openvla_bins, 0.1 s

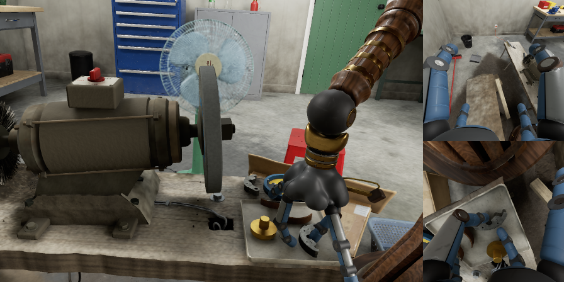R 198 207 672, -6 92 39, -95 7 -30, 33, tips 0 -27 178, 146 0 157, -1 26 179, -146 0 157. L 98 -224 -140, -87 33 37, -17 -90 41, 195, tips 0 110 179, 110 0 179, 0 -110 179, -110 0 179. Base. Camera 460, 6 -92 -38

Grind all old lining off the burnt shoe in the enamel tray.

129 129 127 128 113 122 48 128 128 128 128 128 128 128 128 128 128 128 128 128 128 128 128 128 128 255 128 128 128 128 128 128 128 128 128 128 128 128 128 128 128
